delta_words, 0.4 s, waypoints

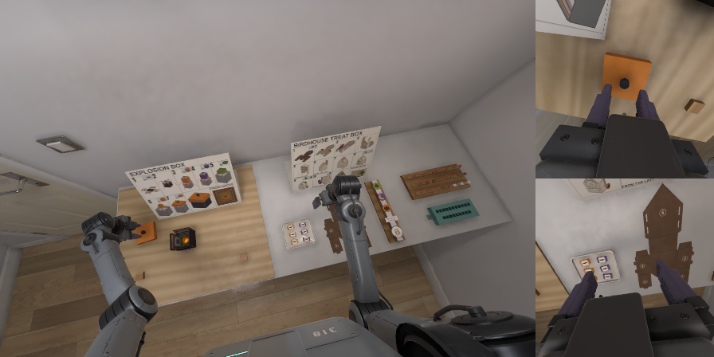R 247 788 198, 0 100 0, 98 0 20, 94. L -590 897 93, 1 100 -1, 30 -1 -95, 40. Base. Camera 989, 0 93 36, 100 0 0

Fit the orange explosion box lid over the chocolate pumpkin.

R right 0 L down 45 away 1 tipaway 1 B500500500
